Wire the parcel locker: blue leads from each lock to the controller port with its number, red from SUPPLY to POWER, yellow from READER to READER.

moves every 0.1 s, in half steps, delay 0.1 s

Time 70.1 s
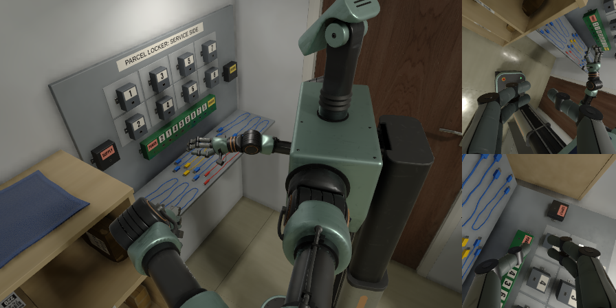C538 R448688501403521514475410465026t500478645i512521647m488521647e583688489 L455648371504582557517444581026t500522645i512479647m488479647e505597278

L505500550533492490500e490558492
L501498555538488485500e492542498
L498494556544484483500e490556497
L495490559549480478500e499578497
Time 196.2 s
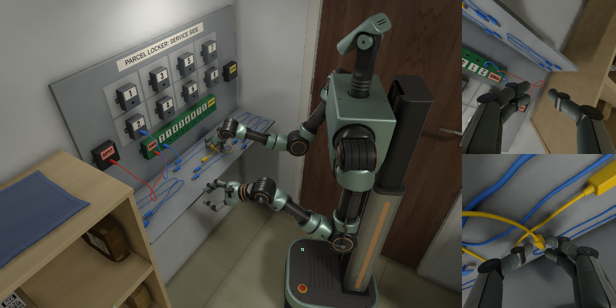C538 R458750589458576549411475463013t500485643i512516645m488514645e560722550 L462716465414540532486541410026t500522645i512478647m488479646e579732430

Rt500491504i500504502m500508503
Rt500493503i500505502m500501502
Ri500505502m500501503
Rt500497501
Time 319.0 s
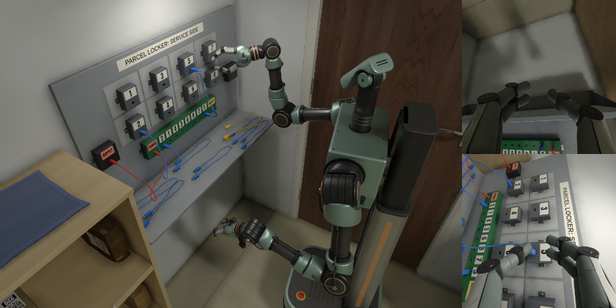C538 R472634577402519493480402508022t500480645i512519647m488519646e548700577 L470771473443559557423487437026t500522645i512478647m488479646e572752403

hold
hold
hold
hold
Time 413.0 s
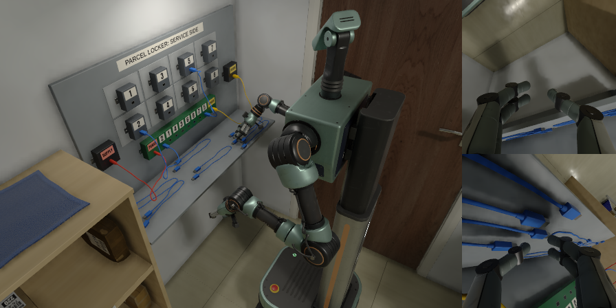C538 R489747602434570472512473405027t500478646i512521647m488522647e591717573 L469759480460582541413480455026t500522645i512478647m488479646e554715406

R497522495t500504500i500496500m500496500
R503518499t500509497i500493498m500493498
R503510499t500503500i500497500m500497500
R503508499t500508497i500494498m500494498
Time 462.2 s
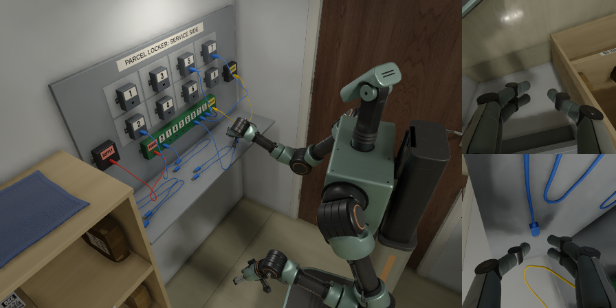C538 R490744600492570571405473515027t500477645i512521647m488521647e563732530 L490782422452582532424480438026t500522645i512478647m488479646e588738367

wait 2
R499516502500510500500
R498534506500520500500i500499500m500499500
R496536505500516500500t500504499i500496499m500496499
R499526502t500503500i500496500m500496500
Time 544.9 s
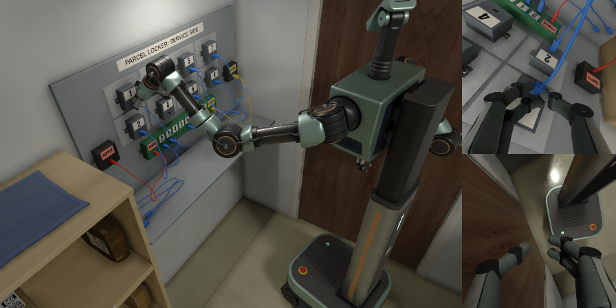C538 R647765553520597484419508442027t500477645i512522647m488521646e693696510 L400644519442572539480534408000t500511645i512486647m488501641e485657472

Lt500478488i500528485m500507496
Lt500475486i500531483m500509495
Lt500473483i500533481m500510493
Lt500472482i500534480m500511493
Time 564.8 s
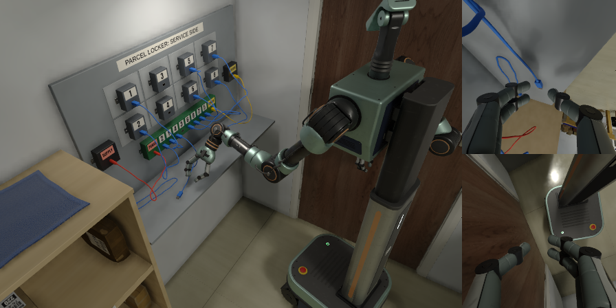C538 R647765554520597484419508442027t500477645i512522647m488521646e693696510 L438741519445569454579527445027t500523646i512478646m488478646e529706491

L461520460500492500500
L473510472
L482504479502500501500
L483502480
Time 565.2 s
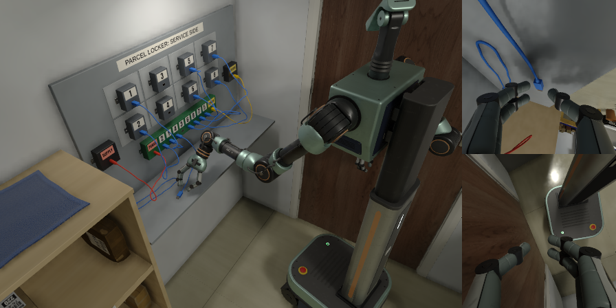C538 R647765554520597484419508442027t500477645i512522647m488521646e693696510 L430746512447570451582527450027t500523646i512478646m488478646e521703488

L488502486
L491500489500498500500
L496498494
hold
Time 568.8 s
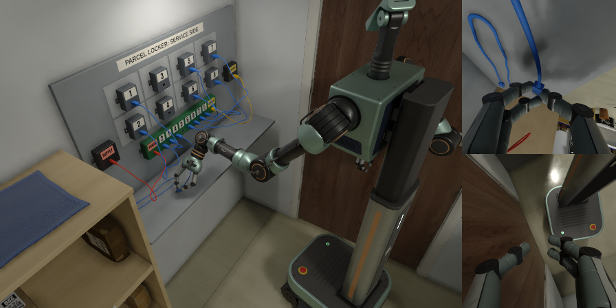C538 R647765554520597484419508442027t500477645i512522647m488521646e693696510 L428744509449570449584527453001t500510644i512484646m488498642e518701487

L556464535503536497500
L546458532503538497500t500485493i500521492m500503499
L539456529503540497500i500520492
L528454524503540499500i500521491
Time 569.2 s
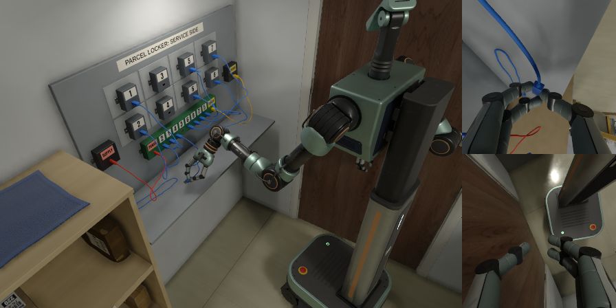C538 R647765554520597484419508442027t500477645i512522647m488521646e693696510 L439736516439572465570527433001t500509644i512484647m488499642e528709482

L523452520503540499500t500489495i500519492m500499500
L519448519502538501500
L517446518502540501500
L515444518501540503500
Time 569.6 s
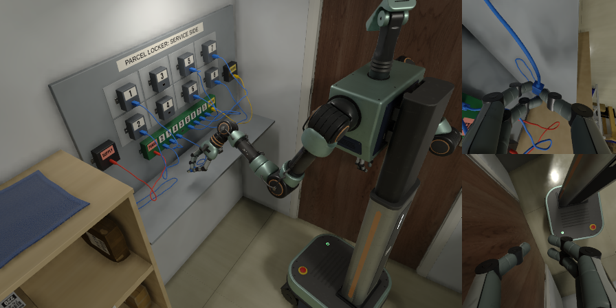C538 R647765554520597484419508442027t500477645i512522647m488521646e693696510 L443726521433572485549528417001t500509644i512484647m488498642e533712476

L513444517501540503500
L511442518501540503500
L511444518501538503500
L513440517501540503500
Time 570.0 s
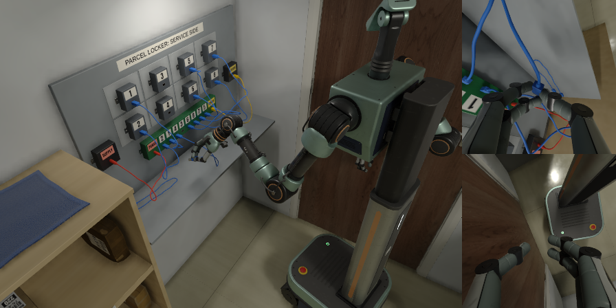C538 R647765554520597484419508442027t500477645i512522647m488521646e693696510 L445715525430571505522529407001t500509644i512484647m488498642e531713470

L515436518503538503500
L520424517508534502500
L520412517513532504500
L508418515515532505500t500487494i500520491m500502499
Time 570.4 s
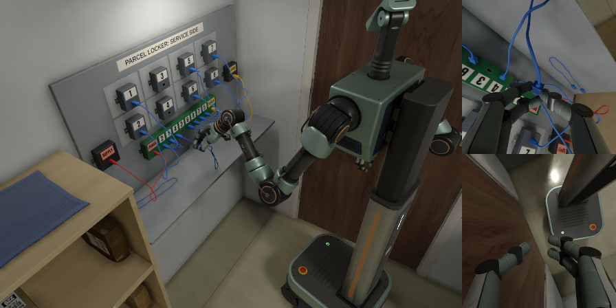C538 R647765554520597484419508442027t500477645i512522647m488521646e693696510 L449701530432569526497532405001t500509644i512484647m488498642e524710463

L491432516513534504500
L469438524513536500500t500484492i500523490m500505498
L453442533508538496500t500481490i500526488m500507497
L438446547504536495500t500478487i500528486m500509495
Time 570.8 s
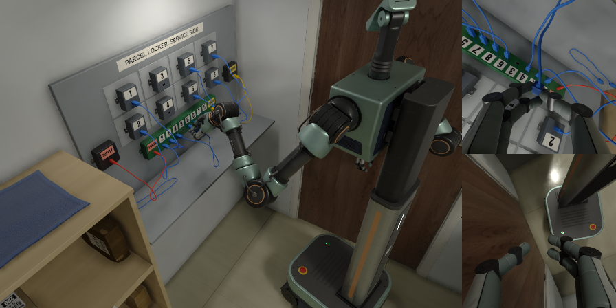C538 R647765553520597484419508442027t500477645i512522647m488521646e693696510 L445687535440565547474540412000t500509644i512484647m488500641e511699452

L433456558500534494500m500507496
R502500501 L440468556499526496500t500484492i500524489m500502499
L454478546501518498500t500487494i500522491m500499501
L469488530502510501500t500484492i500525489m500502499
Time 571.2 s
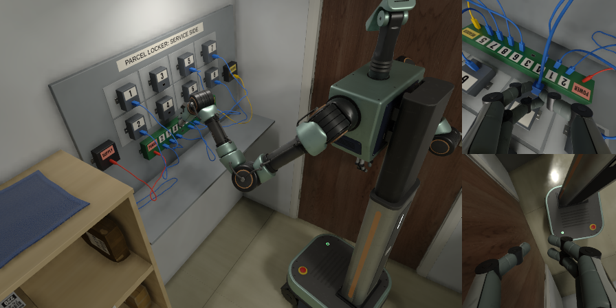C538 R647765554520597484419508442027t500477645i512522647m488521646e693696510 L433679546454567559458542420000t500508644i512484647m488501641e501690463

L481492519501506503500t500488494i500521491m500499500
L487496513t500490495i500519492m500498500
L492498510500502500500m500498501
L496498507
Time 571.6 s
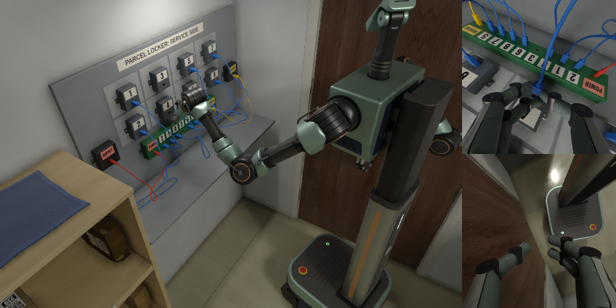C538 R647765553520597484419508442027t500477645i512522647m488521646e693696510 L428678550456566561454542422000t500509644i512484647m488499641e499687470

hold
hold
hold
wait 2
L496498505499500502500
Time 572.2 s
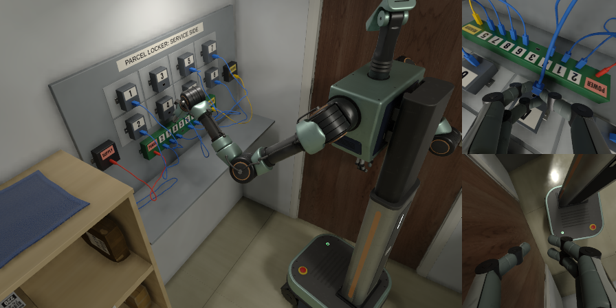C538 R647765553520597484419508442027t500477645i512522647m488521646e693696510 L428678551457566561454542422001t500509644i512484647m488499642e499687471

L489498509
L484496511
L484496511501500503500
L486496510
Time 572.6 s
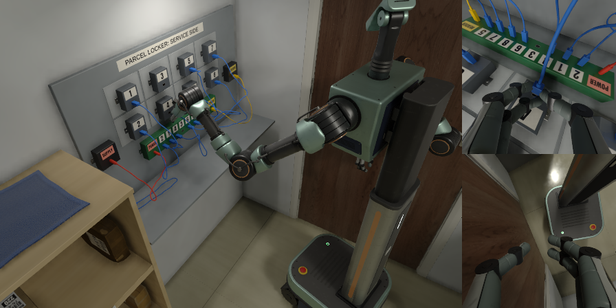C538 R647765553520597484419508442027t500477645i512522647m488521646e693696510 L425678553457566561453542422001t500509644i512484647m488499642e498686473

L491498508
L492496506
L494498504
L494498504
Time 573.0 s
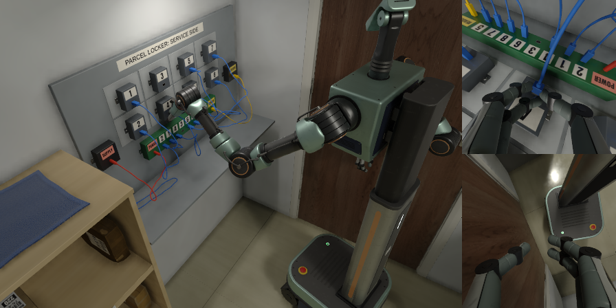C538 R647765553520597484419508442027t500477645i512522647m488521646e693696510 L422678554456566561453541422001t500509644i512484646m488499642e498685476

L494500504t500486493i500522490m500503498
L494500504t500482491i500524489m500505497
Lt500479488i500527487m500508496
Lt500476485i500529485m500509495
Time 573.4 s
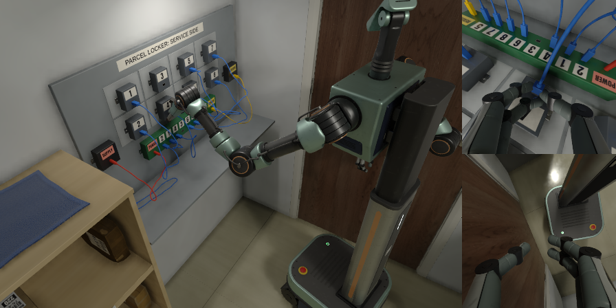C538 R647765553520597484419508442027t500477645i512522647m488521646e693696510 L422678555456566561453541422000t500509644i512485646m488500641e498684477

Lt500473483i500531483m500510494
Lt500472482i500533482m500510494
Lm500510494
hold
L496498505
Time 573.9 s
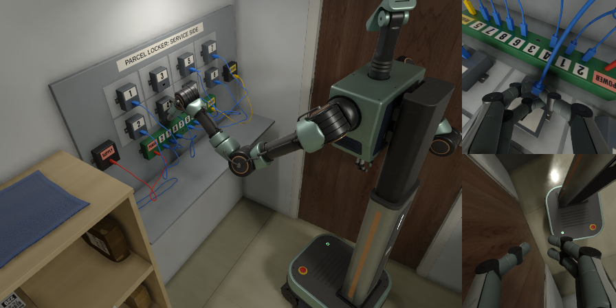C538 R647765553520597484419508442027t500477645i512522647m488521646e693696510 L421679555456566561453541422000t500508643i512484646m488503639e498684477

L493500508
L490500511
L487504513
L485506514
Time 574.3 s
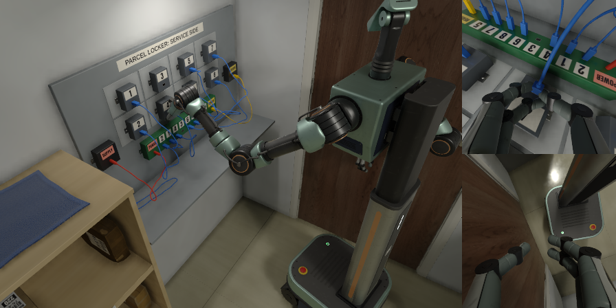C538 R647765553520597484419508442027t500477645i512522647m488521646e693696510 L421678555456566561453541422000t500508643i512484646m488503639e498684478

L482506515
L482506517t500471480i500530486
L485506514
L485506514
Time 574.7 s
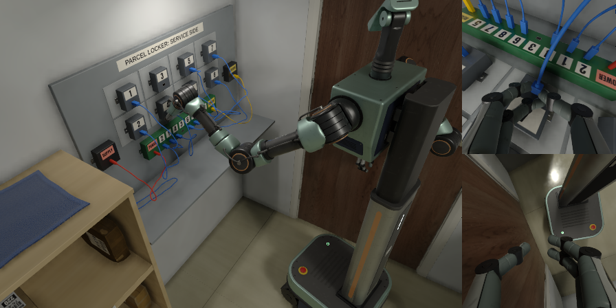C538 R647765553520597484419507442027t500477645i512522647m488521646e693696510 L420679556456566561453541422000t500507642i512483646m488503639e498683480

hold
hold
hold
hold
L492500506t500485492i500517494m500505498
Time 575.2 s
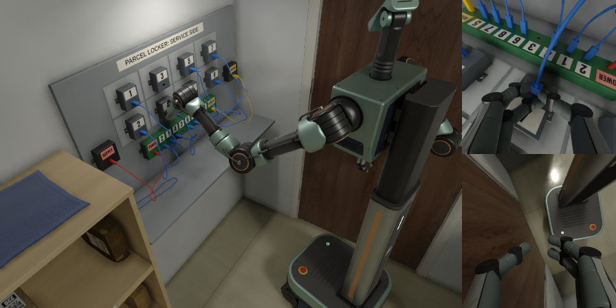C538 R647765553520597485419507442027t500477645i512522647m488521646e693696510 L420679556456566561453542422000t500506642i512483647m488503639e497683480

L496496499t500500501i500501500m500501500
L497496497t500501500i500499500m500499500
L499496497t500502500i500498500m500497500
L501496498t500503499i500497499m500496500
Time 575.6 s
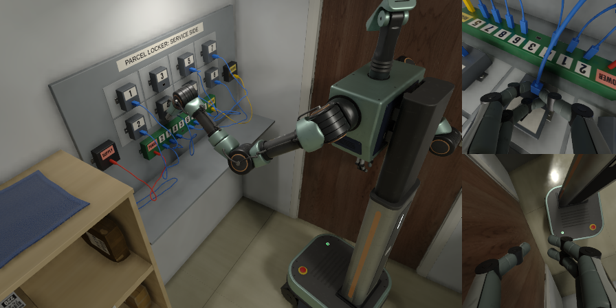C538 R647765554520597484419508442027t500477645i512522647m488521646e693696510 L420679556456566561453541422000t500509643i512480647m488503639e497683479

L503496497t500508500i500495499m500485503
L506494496500500500500t500510502i500495499m500482506
L513490492t500510503m500479507
L525480481t500507502i500500501m500481506
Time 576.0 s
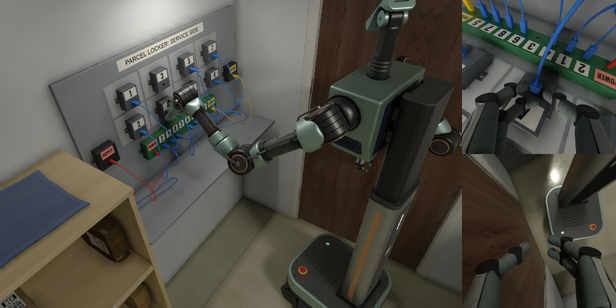C538 R647765554520597484419508442027t500477645i512522647m488521646e693696510 L420678555456566561453541422016t500516643i512476646m488491642e497683478

L542470469500498500500i500503500m500487504
L562468451497494501500m500496501
L579476439494490500500t500501501
L591490435491486501500m500502500
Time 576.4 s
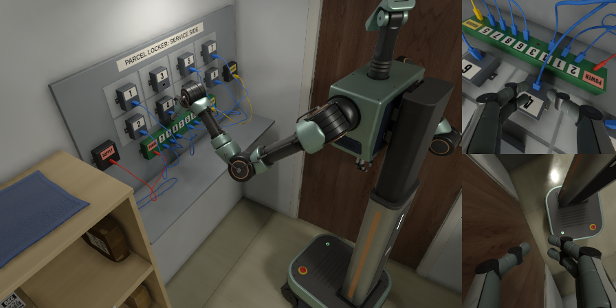C538 R647765554520597484419508442027t500477645i512522647m488521646e693696510 L429673548454566559455540420027t500522645i512477647m488477647e498685471

L594500438489484503500
L592514437488478505500
L587522434488470505500
L574534427489466503500
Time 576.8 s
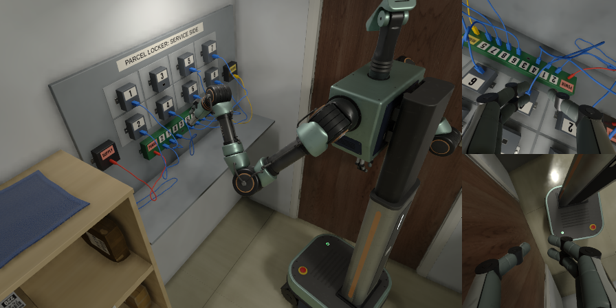C538 R647765553520597484419508442027t500477645i512522647m488521646e693696510 L447674534445569547466533412027t500522646i512478646m488478647e501690458

L561544423491462501500
L544554417494462500500
L534560416494460500500
L523564415491464501500
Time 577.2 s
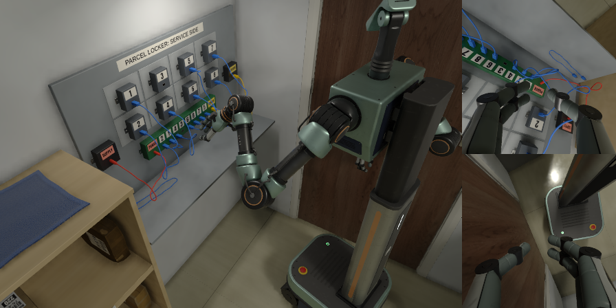C538 R647765553520597484419508442027t500477645i512522647m488521646e693696510 L458684518434570528490528404027t500522646i512478646m488478647e508695446

L516568417491466503500
L510570417490470505500
L508570418490472505500
L504570417488476505500
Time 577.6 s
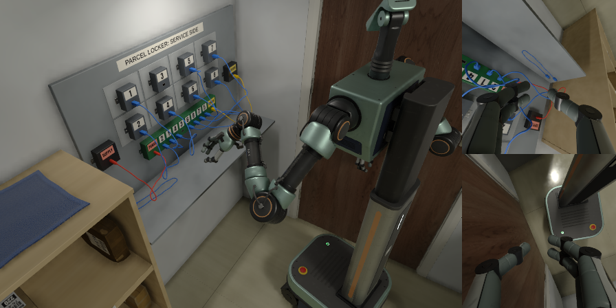C538 R647765553520597484419508442027t500477645i512522647m488521646e693696510 L461698500428569507511522403027t500522646i512478646m488478647e515694428

L504570417485480506500
L502572417485484506500
L501570418485488506500
L501556433488492505500
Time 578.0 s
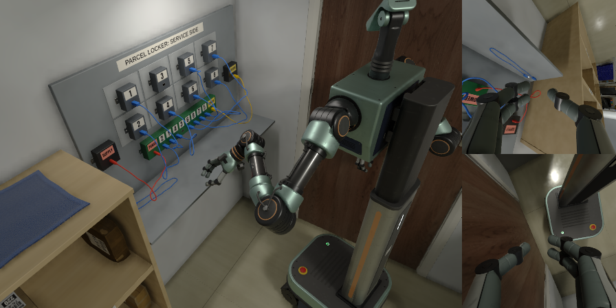C538 R647765553520597484419508442027t500477645i512522647m488521646e693696510 L461713483425565491524514404027t500522646i512478646m488478647e518683412

L502540454491494503500
L501520477
L502508492
hold
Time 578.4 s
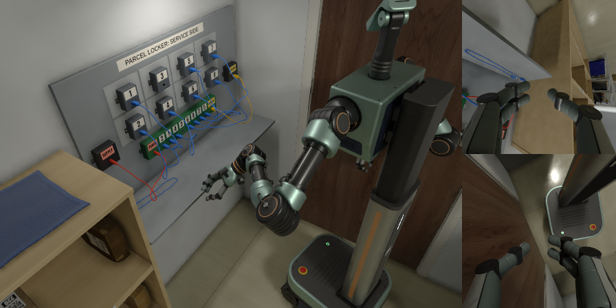C538 R647765553520597484419508442027t500477645i512522647m488521646e693696510 L461720474424563485527509404027t500522646i512478646m488478647e519675406

L502498501
hold
hold
hold
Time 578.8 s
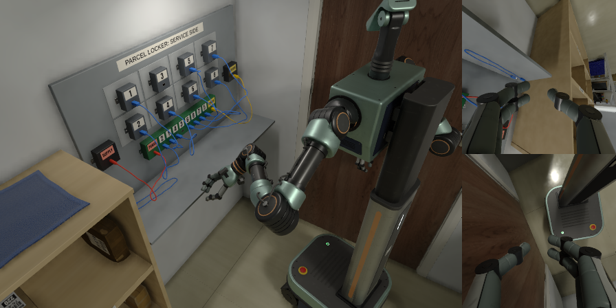C538 R647765553520597484419508442027t500477645i512522647m488521646e693696510 L461721474424563485527509404027t500522646i512478646m488478647e518674406

hold
hold
L501500503
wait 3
B504500500
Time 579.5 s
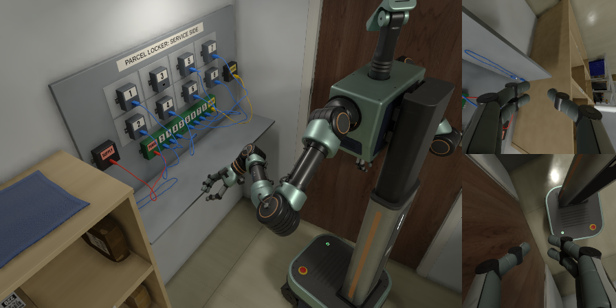C538 R647765553520597484419508442027t500477645i512522647m488521646e693696510 L461721474424563485527509404027t500522646i512478646m488478647e519675406

B516501500
B530502500
B536502500
B528501500
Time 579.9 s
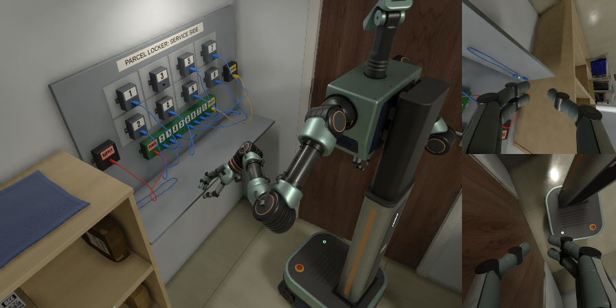C538 R642765558520597485419507442027t500477645i512522647m488521646e689696514 L456720479424563485527509404027t500522646i512478646m488478647e515675410

B513501500
hold
hold
hold
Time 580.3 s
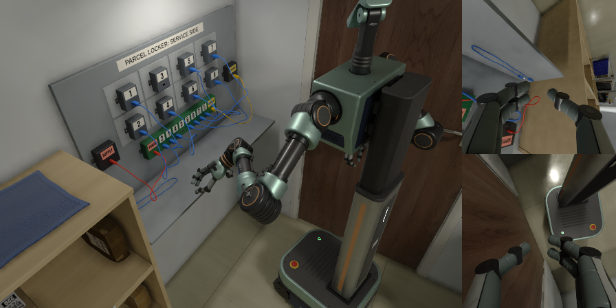C538 R637765563520597484419508442027t500477645i512522647m488521646e683696519 L451721484424563484527509404027t500522646i512478646m488478647e509675415

hold
hold
hold
hold
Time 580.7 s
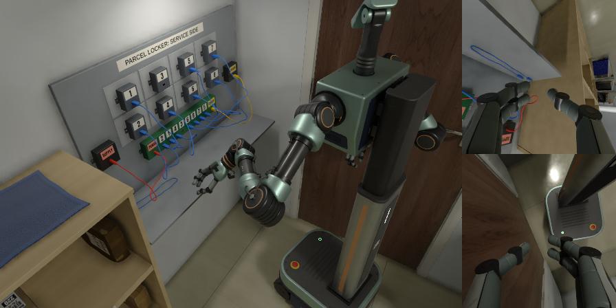C538 R637765562520597484419508442027t500477645i512522647m488521646e683696518 L451721483424563485527509404027t500522646i512478646m488478647e510675414

hold
hold
L484514503503498497500
L462534507506496494500
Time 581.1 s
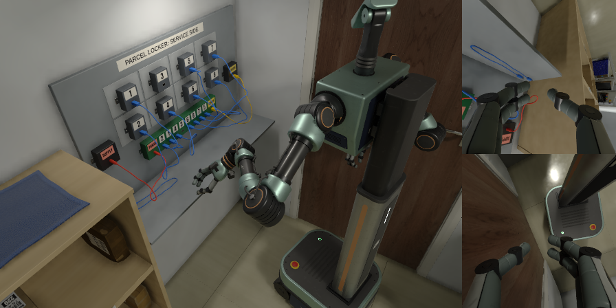C538 R637765562520597484419508442027t500477645i512522647m488521646e683696519 L451721483424563485527509404027t500522646i512478646m488478647e509675415

L443554509515490494500
L433564512522486497500
L427570512525484500500
L422566508521486500500
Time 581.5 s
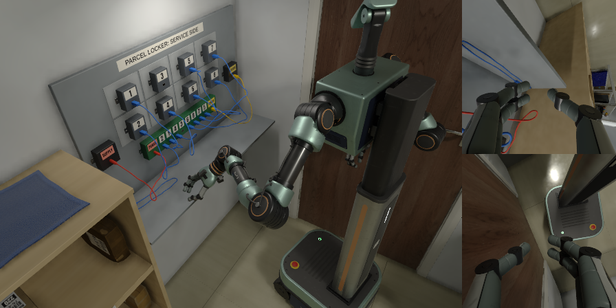C538 R637765562520597484419508442027t500477645i512522647m488521646e683696519 L439733485428568486535518408027t500522646i512478646m488478647e514687420

L413558501515492499500
L404546496509496499500
L401532489
L399520486
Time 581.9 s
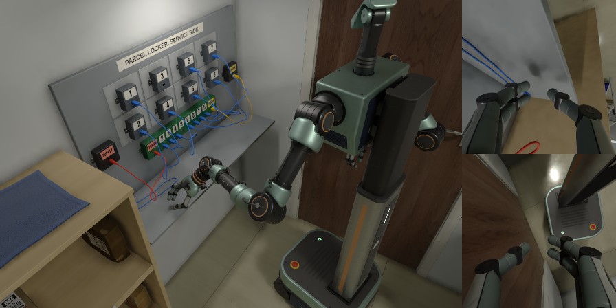C538 R637765562520597484419508442027t500477645i512522647m488521646e683696519 L421744485429570488541526412027t500522646i512478646m488478647e514696430

L395510480499500502500
L399504482
L403498481
L413496482
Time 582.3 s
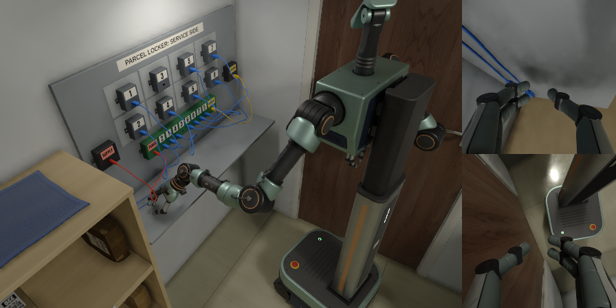C538 R637765562520597484419508442027t500477645i512522647m488521646e683696519 L399747482429570488541526413027t500522646i512478646m488478647e506697442

L437496486
L463496492
L474494496
L476494496
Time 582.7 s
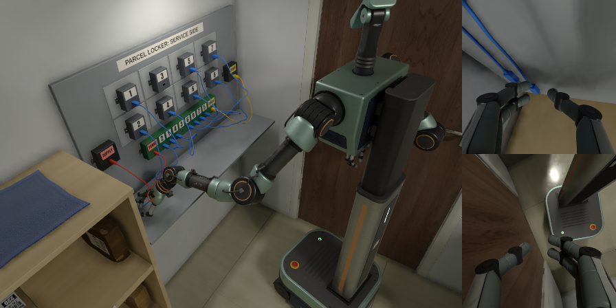C538 R637765562520597484419508442027t500477645i512522647m488521646e683696519 L387747480429570488541526412027t500522646i512478646m488478647e500695451

L476496496
L476496496
L476496496
L477496494
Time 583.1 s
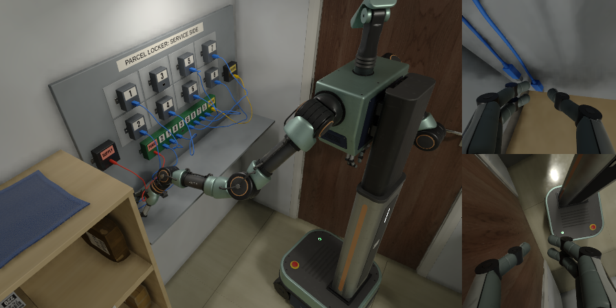C538 R637765562520597484419508442027t500477645i512522647m488521646e683696519 L382747479429569488541526412027t500522646i512478646m488478647e496694455

L482496496
L488496498
hold
L500498500502500501500
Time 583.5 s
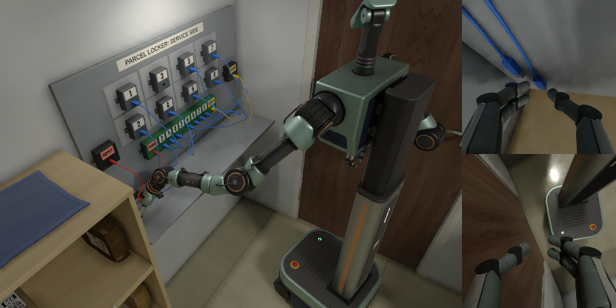C538 R637765562520597484419508442027t500477645i512522647m488521646e683696519 L378747478429569488540526412027t500522646i512478646m488478647e494692459

hold
L503496499
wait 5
L503496499
hold
hold
L490500497500494500500t500502500i500499500m500499500
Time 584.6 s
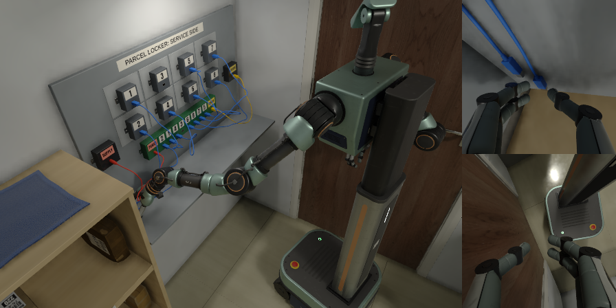C538 R637765562520597484419508442027t500477645i512522647m488521646e683696519 L378747478429569489540527413027t500522646i512478646m488478647e494692459

L484506497500488500500t500500499i500501500m500501500
L487514502500490500500
L497520501t500496500i500504500m500504500
L502516501t500491497i500506498m500506498
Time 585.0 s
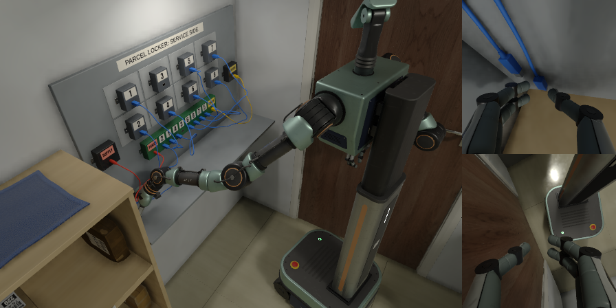C538 R637765562520597484419508442027t500477645i512522647m488521646e683696518 L375749478430569485545527415027t500522645i512478646m488479647e491690465

L504510499t500498501i500503500m500503500
Lt500491497i500508498m500508497
Lt500488496i500511497m500511497
Lt500490496i500509497m500509497
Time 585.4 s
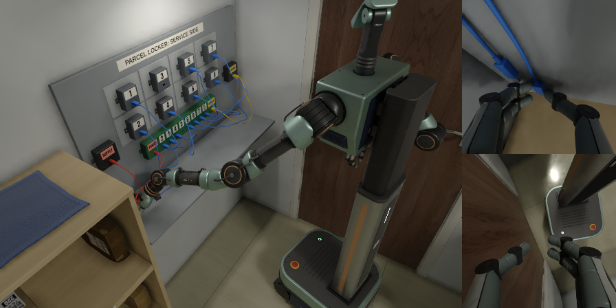C538 R637765562520597484419508442027t500477645i512522647m488521646e683696519 L375750478429569484545527415016t500516644i512482646m488483646e491689467

Lt500485492i500515494m500512495
Lt500475485i500523489m500517491
L504498499t500475485i500524489m500516492
L504486499t500475485i500528487m500513494
